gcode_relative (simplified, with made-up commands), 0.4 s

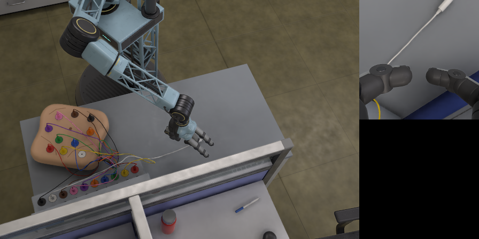R 276 727 123, -3 8 -100, -33 94 8, 17, tips 0 -21 158, 30 125 157, 0 19 160, -30 125 157. Base. Camera 952 1186 1811, -39 -28 -88, -67 74 6

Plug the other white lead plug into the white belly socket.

G91 G1 X-56.8 Y13.8 Z-55.7 A-0.1 B0.2 C-24.6 S16.7
